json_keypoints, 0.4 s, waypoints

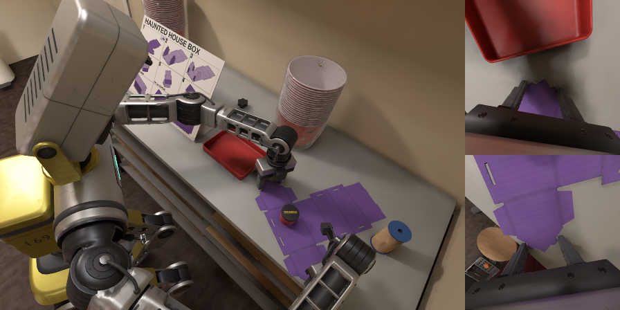R 500 -372 13, 1 -1 -100, 100 -7 1, 61. L 520 -62 12, 0 0 -100, 100 -7 0, 61. Base. Camera 187 -409 716, 30 55 -78, 91 -40 6
{"right": {"points": [498.3, -370.9, 132.6, 459.6, -369.0, 12.1, 539.9, -374.8, 13.1]}, "left": {"points": [520.4, -62.5, 132.1, 560.7, -64.8, 12.0, 480.1, -59.1, 12.1]}, "base": [0.0, 0.0, 0.000]}

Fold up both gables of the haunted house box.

{"right": {"points": [486.6, -366.4, 130.5, 447.5, -361.8, 10.7, 524.6, -370.7, 10.3]}, "left": {"points": [521.9, -61.4, 131.0, 561.0, -65.2, 11.1, 483.1, -56.5, 11.0]}, "base": [-0.2, 0.0, 0.000]}
